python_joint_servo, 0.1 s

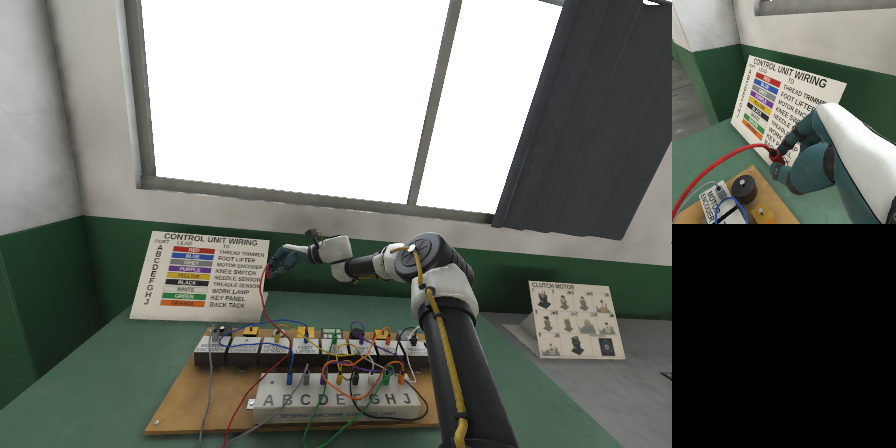R joints -35 123 70 41 38 121, 641 -474 246, 31 63 -72, 95 -24 20, 2, tips 15 35 124, 16 59 126, 7 45 63, -11 42 57, -22 42 52. Torso joints 214. Base. Head -52 10. Camera 135 -80 595, 57 -78 -27, -78 -61 13
arm.servo_j([-0.612, 2.148, 1.218, 0.722, 0.657, 2.104])
arm.gripper.move(0.002)
arm.move_thumb(0.015, 0.035, 0.124)
arm.move_index(0.016, 0.059, 0.126)
arm.move_middle(0.007, 0.045, 0.063)
arm.move_ring(-0.011, 0.042, 0.057)
arm.move_little(-0.022, 0.042, 0.052)
torso.move(0.214)
base.move(0.000, 0.000, 0.000)
head.move(-0.914, 0.169)

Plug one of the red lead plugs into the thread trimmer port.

arm.servo_j([-0.657, 2.136, 1.316, 0.771, 0.620, 2.114])
arm.gripper.move(0.000)
arm.move_thumb(0.016, 0.042, 0.122)
arm.move_index(0.017, 0.052, 0.124)
arm.move_ring(-0.011, 0.043, 0.057)
arm.move_little(-0.021, 0.041, 0.051)
